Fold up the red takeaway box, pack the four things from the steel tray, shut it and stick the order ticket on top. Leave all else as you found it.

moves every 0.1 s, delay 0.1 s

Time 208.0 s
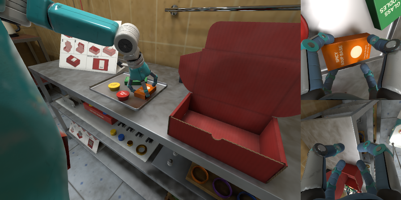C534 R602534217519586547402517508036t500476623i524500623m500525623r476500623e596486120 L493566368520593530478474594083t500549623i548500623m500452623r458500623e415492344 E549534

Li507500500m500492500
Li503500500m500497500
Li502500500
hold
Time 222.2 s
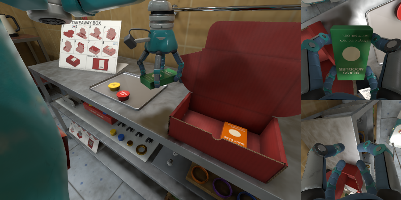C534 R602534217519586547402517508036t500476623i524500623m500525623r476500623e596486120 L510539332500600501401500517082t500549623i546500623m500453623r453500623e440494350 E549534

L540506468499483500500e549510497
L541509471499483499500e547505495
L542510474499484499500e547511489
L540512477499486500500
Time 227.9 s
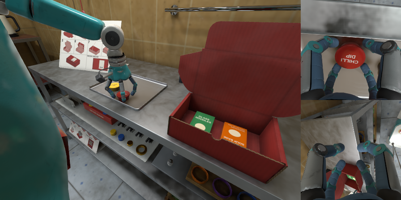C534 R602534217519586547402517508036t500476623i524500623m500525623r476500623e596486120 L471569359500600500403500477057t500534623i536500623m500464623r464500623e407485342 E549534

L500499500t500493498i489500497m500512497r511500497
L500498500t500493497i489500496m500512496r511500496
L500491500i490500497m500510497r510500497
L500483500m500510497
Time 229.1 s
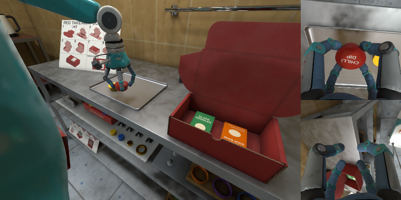C534 R602534217519586547402517508036t500476623i524500623m500525623r476500623e596486120 L471557358500600500403500476048t500530622i531500623m500469623r469500623e406479343 E549534

L541487466500501500500
L541487467
L540487467
L541487467500501500500
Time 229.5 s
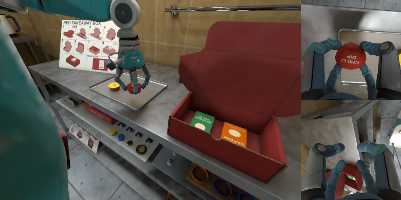C534 R602534217519586547402517508036t500476623i524500623m500525623r476500623e596486120 L489552343500600500403500477048t500530622i531500623m500469623r469500623e420489347 E549534

L542487468
L543488469499501499500
L543490470
L544492471500501500500
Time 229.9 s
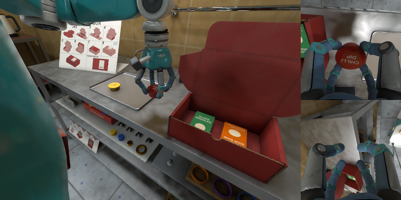C534 R602534217519586547402517508036t500476623i524500623m500525623r476500623e596486120 L508547329501600500402500479048t500530622i531500623m500469623r469500623e441498349 E549534

L545494472500501500500
L546495473
L547497474
L547498474500501500500
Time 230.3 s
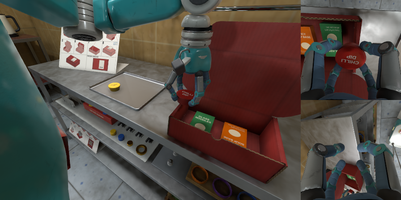C534 R602534217519586547402517508036t500476623i524500623m500525623r476500623e596486120 L528545317500600500402500480048t500530622i531500623m500469623r469500623e465503344 E549534

L547498475
L546498476500501500500
L541502479
L533509484500501499500
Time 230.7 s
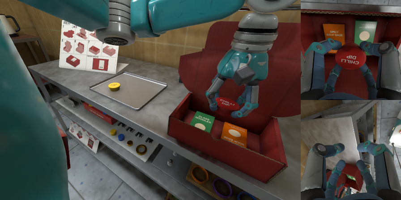C534 R602534217519586547402517508036t500476623i524500623m500525623r476500623e596486120 L548545306499600500402499481048t500530622i531500623m500469623r469500623e486503335 E549534

L518526491
L506540497
L499537500
L499523500500500500500t500496499i493501498m500507498r507501498
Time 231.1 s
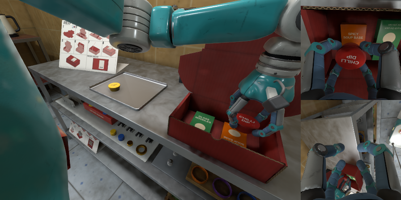C534 R602534217519586547402517508036t500476623i524500623m500525623r476500623e596486120 L555559302500600500402500482048t500530622i531500623m500469623r469500623e488508330 E549534

L499510500t500498500i498500500m500503500r502500500
Lt500501500i501500500m500499500r499500500
L499499500t500502500i502500500m500498500r498500500
Lt500503500i503500500m500497500r497500500
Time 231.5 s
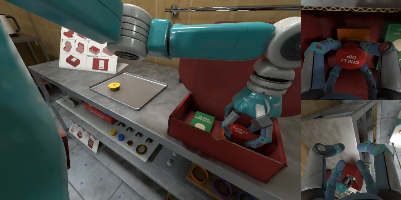C534 R602534217519586547402517508036t500476623i524500623m500525623r476500623e596486120 L555563302500600500402500482050t500531623i532500623m500468623r468500623e488509329 E549534

Lt500503500i503500500m500497500r497500500
hold
Lt500502500i502500500m500498500r498500500
Lt500502500i502500500m500498500r498500500
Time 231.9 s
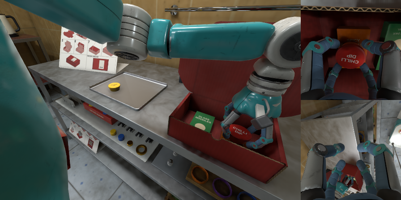C534 R602534217519586547402517508036t500476623i524500623m500525623r476500623e596486120 L555563302500600500402500482059t500536623i536500623m500464623r464500623e488509329 E549534

hold
hold
Lr499500500
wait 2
L501480499
L500462499t500505500i505500500m500495500r495500500
L494460503e499481513
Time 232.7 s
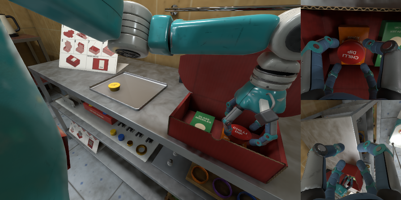C534 R602534217519586547402517508036t500476623i524500623m500525623r476500623e596486120 L555555302500600500402500482061t500537623i537500623m500463623r463500623e489506331 E549534

L484469510e489486516
L471483519e474495519
L461496526e460500522
L456501530501499500500
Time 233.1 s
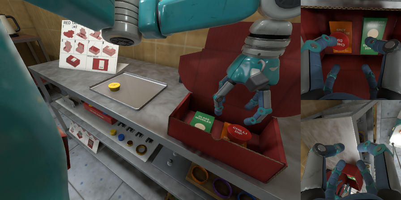C534 R602534217519586547402517508036t500476623i524500623m500525623r476500623e596486120 L544547310500600500402500482069t500541623i541500623m500459623r459500623e478503339 E549534

L455501530
L455500530
L455500530
L455500530500499500500
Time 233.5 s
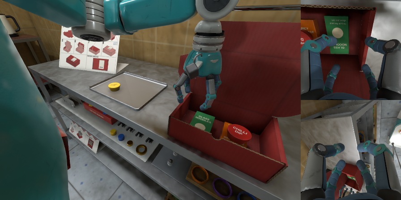C534 R602534217519586547402517508036t500476623i524500623m500525623r476500623e596486120 L524548324500600501402500481069t500541623i541500623m500459623r459500623e456501347 E549534

L455500530
L456500530
L456500530500499500500
L456500530
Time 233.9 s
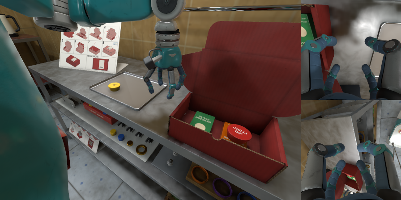C534 R602534217519586547402517508036t500476623i524500623m500525623r476500623e596486120 L505549338500600500402500479069t500541623i541500623m500459623r459500623e433494349 E549534

L455500530
L455500530
L456500530500499501500
L456500531
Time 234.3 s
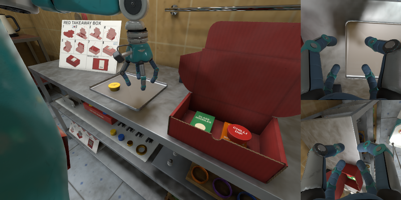C534 R602534217519586547402517508036t500476623i524500623m500525623r476500623e596486120 L486549352500600500402500478069t500541623i541500623m500459623r459500623e415483346 E549534

L456500531
L456499530
L456499530500499500500
L456500530
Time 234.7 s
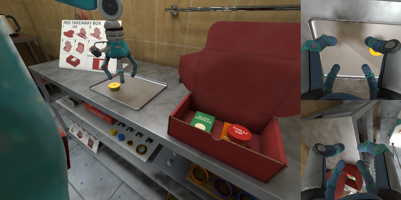C534 R602534217519586547402517508036t500476623i524500623m500525623r476500623e596486120 L467549366500600500403500478069t500541623i541500623m500459623r459500623e403470342 E549534

L458500528501499500500
L474499517
L491499505
hold
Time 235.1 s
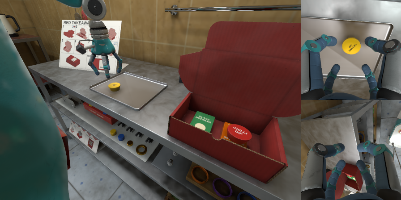C534 R602534217519586547402517508036t500476623i524500623m500525623r476500623e596486120 L455550374500600501403500477069t500541623i541500623m500459623r459500623e400463339 E549534

hold
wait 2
L501499499
hold
hold
